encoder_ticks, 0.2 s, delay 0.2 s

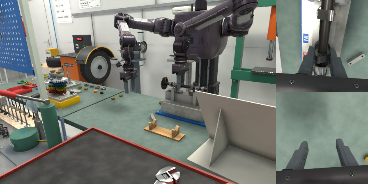R joints 111 53 -127 110 -67 5 55, 444 -262 981, 0 1 -100, -100 0 0, 52. L joints 113 16 -113 119 -66 12 100, 358 24 1028, 0 0 -100, 100 0 0, 25. Torso joints 815. Base. Camera 1321 496 1360, -74 -59 -32, -61 79 -5
3311,2651,608,3302,1284,2106,2668,52,3333,2232,767,3399,1299,2182,3191,25,815,0,0,2048

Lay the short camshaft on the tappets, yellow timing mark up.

3310,2651,608,3302,1285,2106,2668,52,3331,2230,766,3397,1299,2180,3191,0,815,0,0,2048
